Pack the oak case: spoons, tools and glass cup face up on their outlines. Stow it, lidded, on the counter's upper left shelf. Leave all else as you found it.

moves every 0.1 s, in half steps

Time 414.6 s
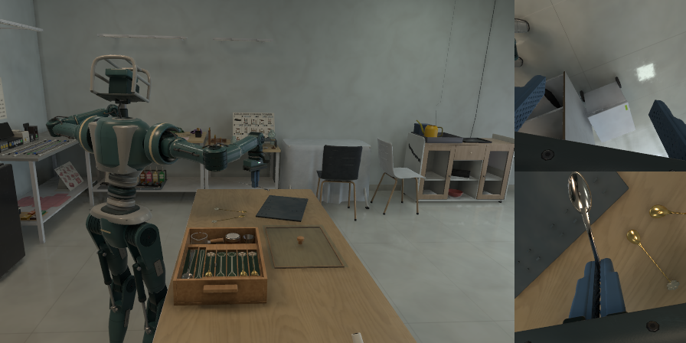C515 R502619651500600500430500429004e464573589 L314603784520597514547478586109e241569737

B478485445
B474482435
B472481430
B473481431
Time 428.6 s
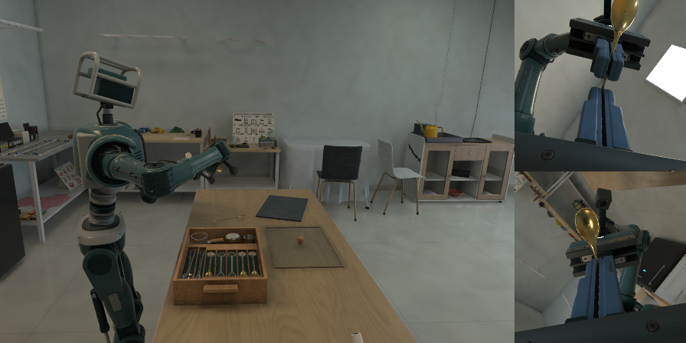C515 R454583612468543585468579448001e434569501 L446580609526456414535421551001e374640687

R500500500
hold
hold
L500502500501500502524
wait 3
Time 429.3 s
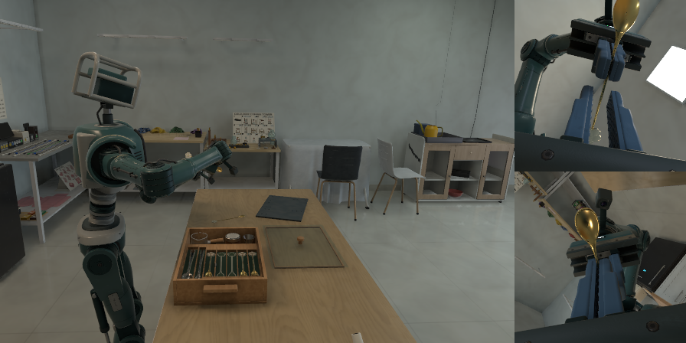C515 R454583612468543585468579448001e434569501 L446580609526456414535421551020e373640687

hold
hold
R501498494 L499502506
R506494484 L494508516
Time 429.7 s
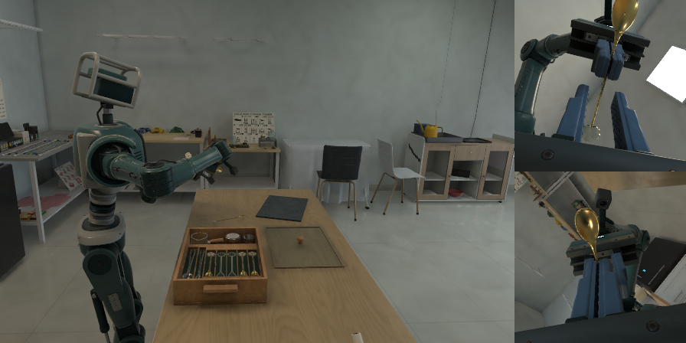C515 R455583611468543585468579448001e434569500 L446580609526456414535421551025e373640687

R512492463495502503500 L488518537
R518494440487506506500 L483528557
R522506418476510511500 L475534579507498503500
R521522402465516516500 L470534592520496508500
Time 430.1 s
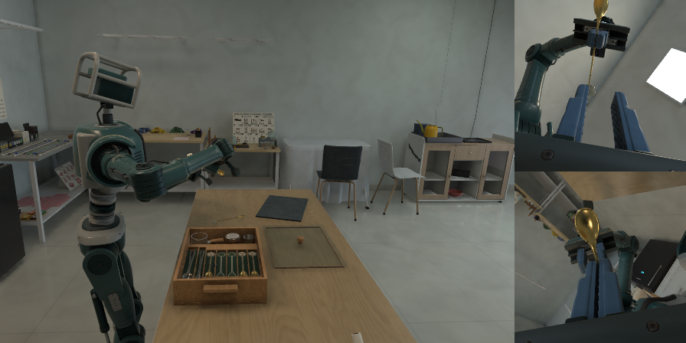C515 R458583597470551581460570441001e429568496 L442586623528460413536420548025e365641693

R521534395457522519500 L469530602533492514500e442456615
R521538390456524520500 L469524605545490518500e444428633
R522538389454526518500 L469518605553488522500e444402636
R522538389456528517500 L467516606554488524500e442386622
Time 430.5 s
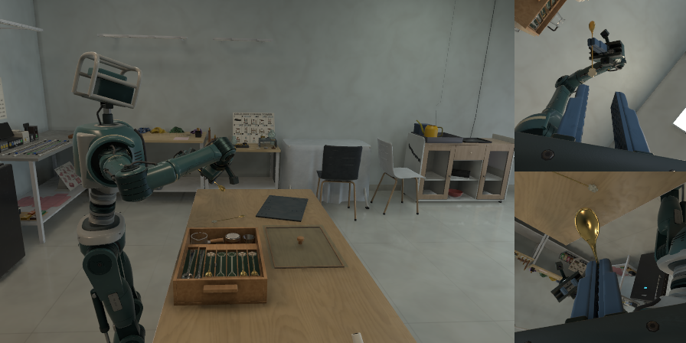C515 R463591574475570567441543432001e421568491 L435591645539496408545414523025e352627720

R521538390457530514500 L468518608553488522500
R521538387457532512500 L468520610553488522500
R521538387456534510500 L466518611553488522500
R523538386458536509500 L465518614554488524500
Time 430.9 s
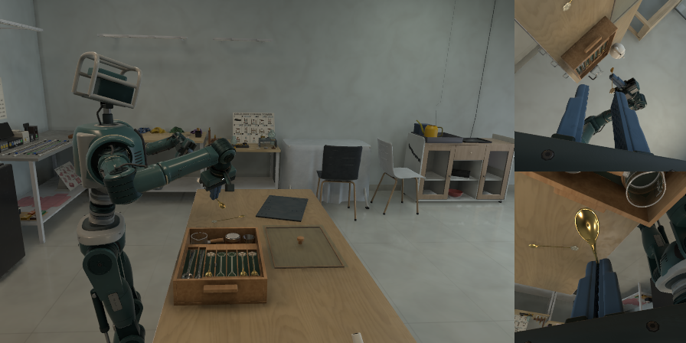C515 R467599551482586548422518440001e414569488 L428596668544537418558419495025e339601738

R524536388458536506500 L465518614554488524500
R523536386460538505500 L465518617554488524500
R524534388461538502500 L463518621556488523500
R524534388463538498500 L463516621556486523500
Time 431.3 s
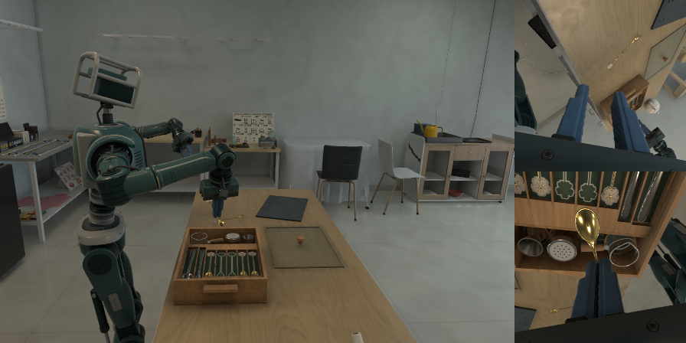C515 R472606527490596526408501461001e410570486 L420599693541572444572437472025e328579742

R524534388463540496500 L461514622554486524500
R521536387465540494500 L460514620554488524500
R518542401468536492500e484508494 L460514618552488523500
R516554422474528493500e485510496 L465512610548488521500e500496500
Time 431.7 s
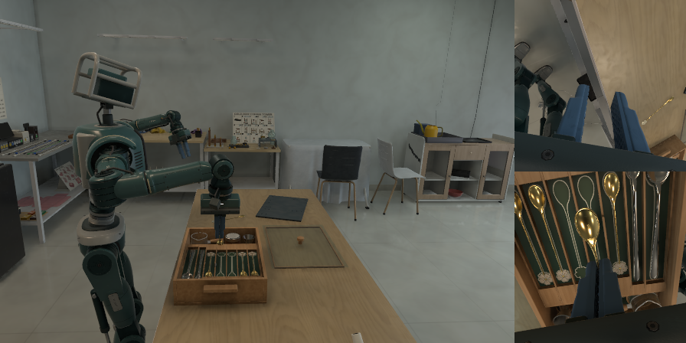C515 R476614505498600505401499488001e406571484 L412602717531593479584463460025e324571742

R511554452484518494500 L472508588538492518500
R506542477 L480504561528494513500
R500528493497502499500 L489506531514498507500
L496504512507500503500
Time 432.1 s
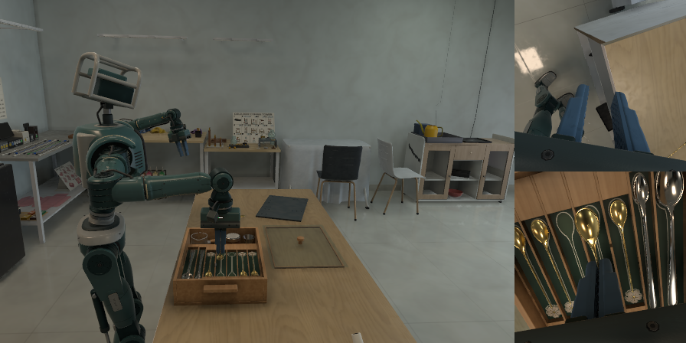C515 R477622500500600500400500494001e404572484 L409602728524597497588477458025e324571742

hold
hold
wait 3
R501500502
hold
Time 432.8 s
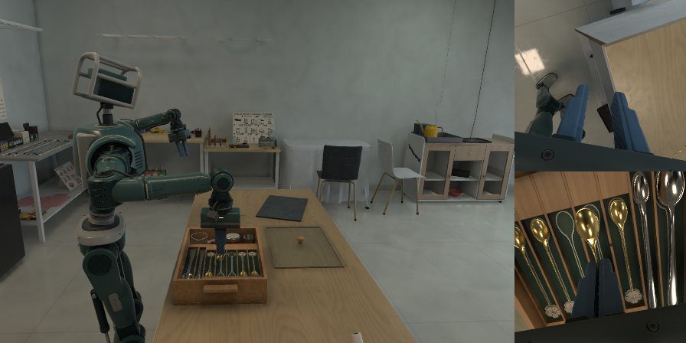C515 R478622501500600500400500494001e404572484 L409603728524597497588477458025e325571742

hold
hold
R499508503
R500518507
R502534506
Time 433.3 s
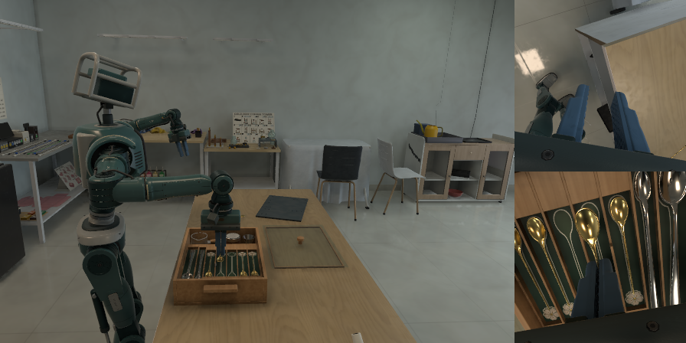C515 R478625502500600500400500494001e405572484 L409603728524597497588477458025e325571742

R501544502
R500542500
R500528500
R500512500
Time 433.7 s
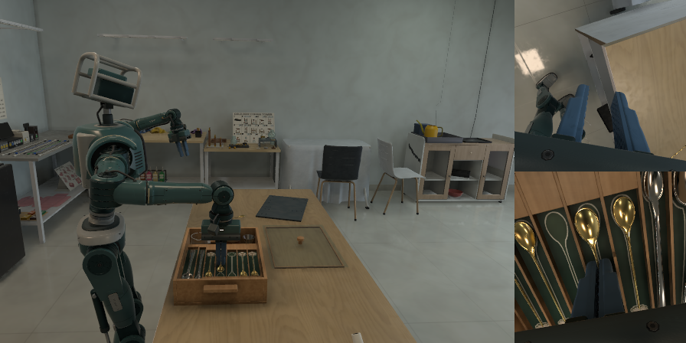C515 R478632502500600500400500494001e405572484 L409603728524597497588477458025e325571742

hold
hold
R500506500
R500510500
R500512500
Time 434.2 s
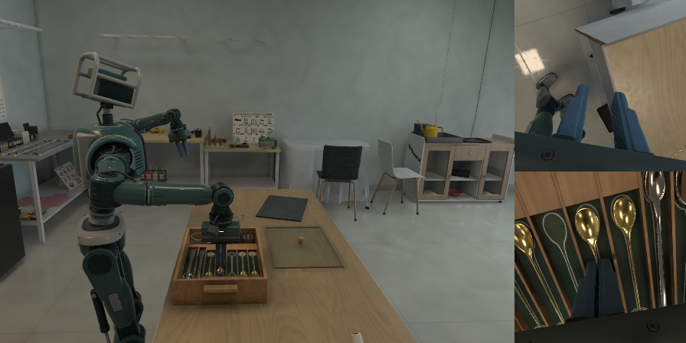C515 R478633502500600500400500494001e405572484 L409603728524597497588477458025e325571742

R500512500502500499510
R500508500500500500508
R500502500500500500500
hold
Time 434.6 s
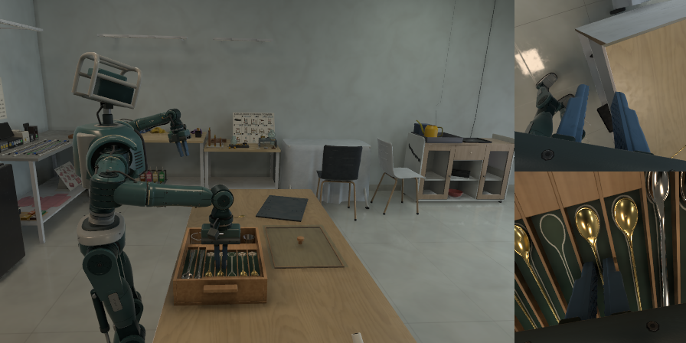C515 R478635502500600500400500494008e405572484 L409603728524597497588477458025e325571742

R500498500 L502500499500500500530
R500488500 L508502490
R500476500 L517504479503504501500
R499452503 L533508456504508502500
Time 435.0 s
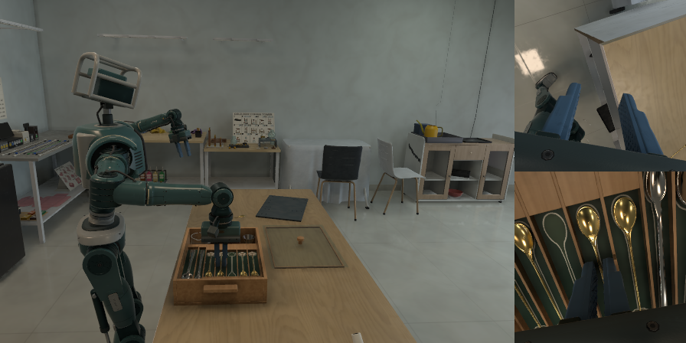C515 R478632502500600500400500494008e405572484 L410603726524597497587477457045e329576742

R500432507 L551512435504510502500e603574504
R499418524503500498500 L564514419507514503500e614548499
R495414544505500497500 L568514411508516502500e615516493
R493424565507500493500 L569516409508516502500e614496487
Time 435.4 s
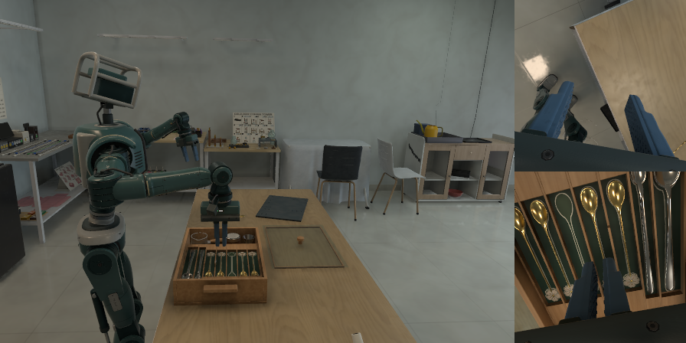C515 R477616507502600502400502494008e405571484 L423606710522598500583481447055e352587742

R490440583509500492500 L569516409508516502500e608488481
R488458597509500492500 L570514410507516503500e604476476
R487470603511500491500 L570514410506516501500e600466470
R486480605512500489500 L570516410507516500500e599464461
